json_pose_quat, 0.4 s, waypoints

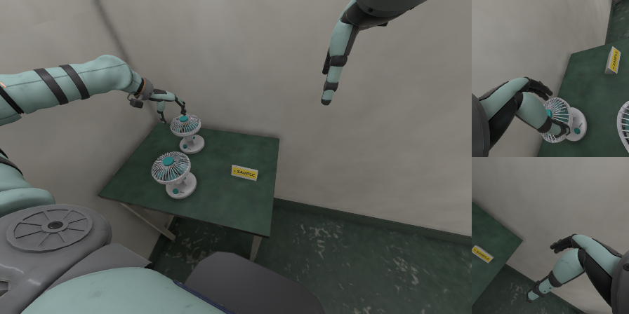R 405 -3 467, 0 0 -100, 100 0 0, 81, tips 13 -10 103, 18 89 104, 3 90 105. L 480 433 241, 0 0 -100, -89 45 0, 63, tips 13 -1 105, 18 -77 105, 3 -76 105. Base. Camera 117 33 594, 58 26 -77, 37 -93 -4
{"right": {"position": [0.405, -0.003, 0.467], "rotation": [0.002, -0.707, -0.707, 0.001], "gripper": 0.081, "thumb": [0.013, -0.010, 0.103], "index": [0.018, 0.089, 0.104], "middle": [0.003, 0.090, 0.105]}, "left": {"position": [0.480, 0.433, 0.241], "rotation": [0.001, 0.526, -0.851, -0.001], "gripper": 0.063, "thumb": [0.013, -0.001, 0.105], "index": [0.018, -0.077, 0.105], "middle": [0.003, -0.076, 0.105]}, "base": [0.000, 0.000, 0.000]}

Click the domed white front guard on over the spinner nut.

{"done": true}
